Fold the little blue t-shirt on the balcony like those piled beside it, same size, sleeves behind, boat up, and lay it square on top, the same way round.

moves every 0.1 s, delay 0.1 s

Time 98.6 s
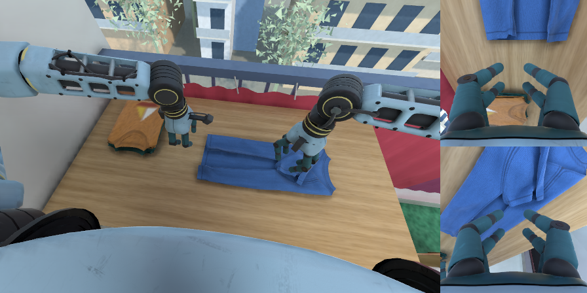C560 R551614306490599490567500426031t518477631i519524631m481524631r481476631e619544268 L475615326500599510481510402031t519523631i519476631m481476631r481524631e404540301 E508560

R485501517501493499500 L506502487499514501500
R484502518501493499500 L506502487499515501500
R484502518501493500500 L507502486499516501500
R483503518501492500500 L507502487499516501500
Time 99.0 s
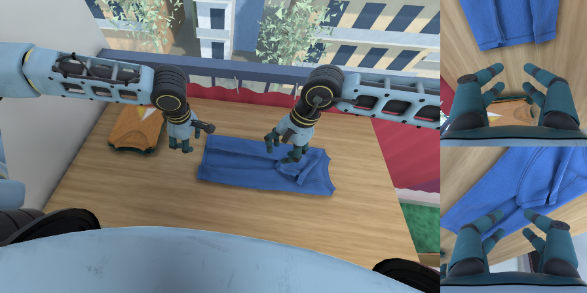C560 R546614313492599490573499432031t518477631i519524631m481524631r481476631e613544275 L478616322500600509464508407031t519523631i519476631m481476631r481524631e405540301 E508560

R482503518501492500500 L507503487498516501500
R480503518502491500500 L507503486498517502500e506495504
R479503517502491500500 L507503486498517502500
R478503515502491500500 L507503487499518502500
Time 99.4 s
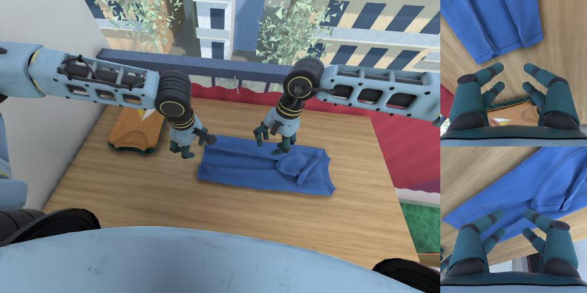C560 R539615319493599490580500440031t518477631i519524631m481524631r481476631e606545282 L480616317500600507445506416031t519523631i519476631m481476631r481524631e407540303 E508560

R478504514501491500500 L508503487499518501500
R477504513501491500500 L507503488499518501500
R475504511501491500500 L507504488498518501500
R474504509502491500500 L507504489498518502500
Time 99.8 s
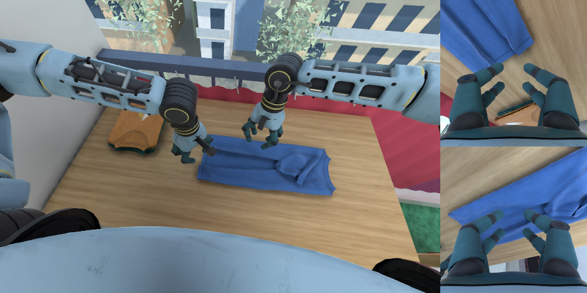C560 R531616325494599490586500449031t518477631i519524631m481524631r481476631e598546288 L483617313500600506428504430031t519523631i519476631m481476631r481524631e410540304 E508560

R474504508502492500500 L507504489498518502500
R473504507502492500500 L507504490499519501500
R473505507502492500500e474500511 L506505491499519501500
R472506507502492499500e471501511 L506505491499518501500
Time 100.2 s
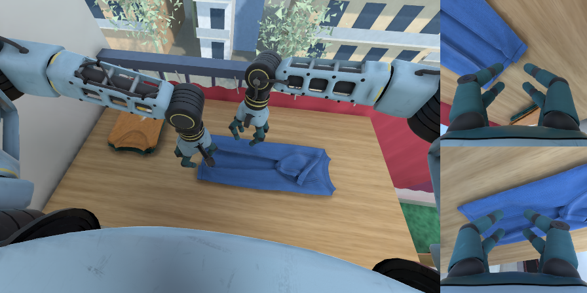C560 R522617328496599491591500458031t518477631i519524631m481524631r481476631e589547293 L485618310499600504414501449031t519523631i519476631m481476631r481524631e413540306 E508560

R472506507502492499500e470501510 L506506491500517501500
R473507507502492500500 L506507492500517500500
R474507507502492500500 L505508493501517500500
R475508506502492500500 L505509493501517500500
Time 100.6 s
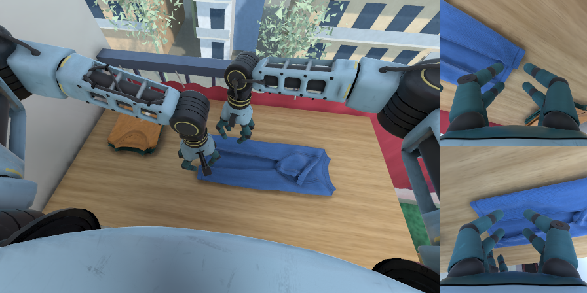C560 R512619331498600492595499468031t518477631i519524631m481524631r481476631e579548296 L487621307498600504405500468031t519523631i519476631m481476631r481524631e416541307 E508560

R476508506502493500500 L505509493501516500500e507499503
R478508505502493500500 L505509494500515500500
R480508505502494500500 L504509494500515500500
R482509504502494500500 L504510495500514500500
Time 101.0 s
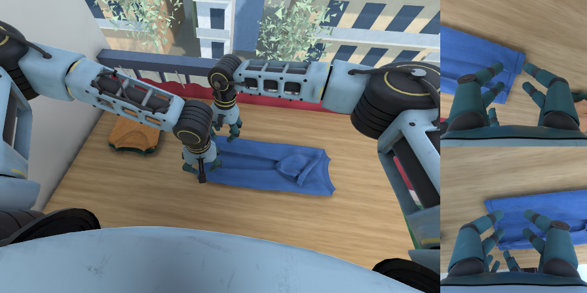C560 R504622333499600493597499476031t518477631i519524631m481524631r481476631e569551298 L489624305499600504401500488031t519523631i519476631m481476631r481524631e419542309 E508560

R484509504502494501500 L503510495501513499500
R486510502502495501500 L503509496501512500500
R488511501501496500500 L503509496500512500500
R491512500501497500500 L503508497500511500500
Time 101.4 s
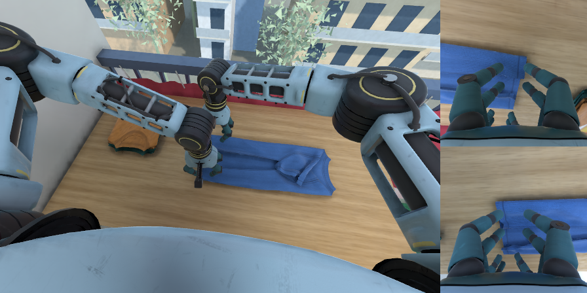C560 R498626335499600495599500483031t518477631i519524631m481524631r481476631e562553298 L490627304500600505400500504031t519523631i519476631m481476631r481524631e420543309 E508560

R493511500500497500500 L503507497500509500500
R495508500
hold
hold
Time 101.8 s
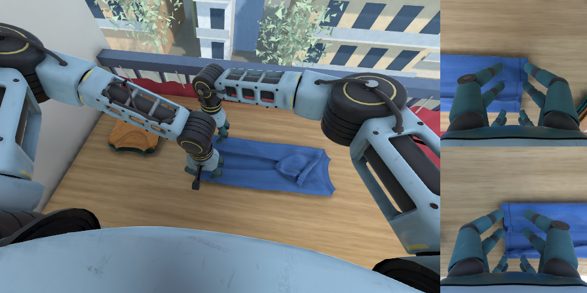C560 R495629335500600494599500486031t518477631i519524631m481524631r481476631e558555298 L491629303501600505401500513031t519523631i519476631m481476631r481524631e422544310 E508560

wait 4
R501500499
hold
hold
R501502499501500500500 L500503499
R502504499 L500505499
R502506499501500500500 L500506500499501500500
